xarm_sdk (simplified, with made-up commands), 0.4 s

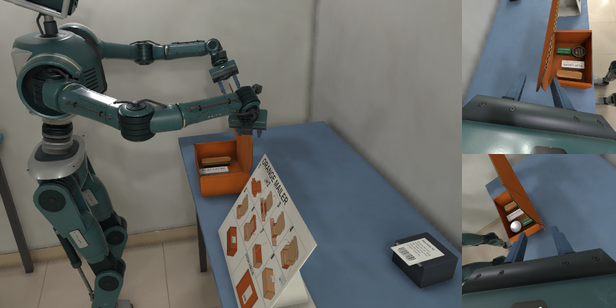R 606 -217 1064, 17 62 -77, 95 -30 -4, 50. L 622 197 1050, 24 -67 -70, -95 0 -32, 50. Base. Camera 356 -1434 1649, 14 87 -47, 99 -17 -2
right.set_servo_cartesian([606.5, -217.4, 1063.9, -177.3, -39.9, 70.7])
right.set_gripper_position(388)
left.set_servo_cartesian([622.4, 197.4, 1049.8, -155.2, -39.2, -106.5])
left.set_gripper_position(384)
base.move(0.0, 0.0, 0.0)

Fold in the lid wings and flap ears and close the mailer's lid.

right.set_servo_cartesian([621.2, -204.0, 1083.5, -180.8, -43.0, 90.2])
left.set_servo_cartesian([622.6, 197.5, 1049.7, -155.3, -39.3, -106.5])
base.move(0.2, 0.1, 0.0)
